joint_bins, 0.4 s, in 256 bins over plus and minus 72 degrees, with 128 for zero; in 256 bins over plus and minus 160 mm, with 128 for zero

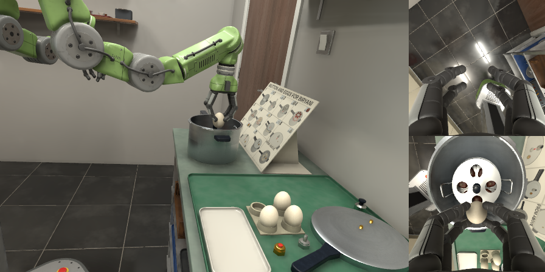R joints 12 14 45 57 116 155 138, 569 -290 166, 2 3 -100, 82 -57 0, 21, tips 19 -19 146, 18 18 146, -18 17 146, -18 -18 146. L joints 33 -17 78 58 131 137 -154, 465 437 192, 19 7 -98, 33 -94 0, 40, tips 18 28 147, 18 -28 146, -18 -28 146, -18 28 146. Torso joints 790. Base. Camera -147 -869 409, 70 63 -33, 69 -72 10

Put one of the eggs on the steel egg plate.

128 129 123 131 131 124 131 11 128 127 129 128 130 129 128 130 129 128 126 129 128 128 128 128 128 128 128 81 128 128 128 128 128 128 128 128 128 128 128 128 128 128 128 128
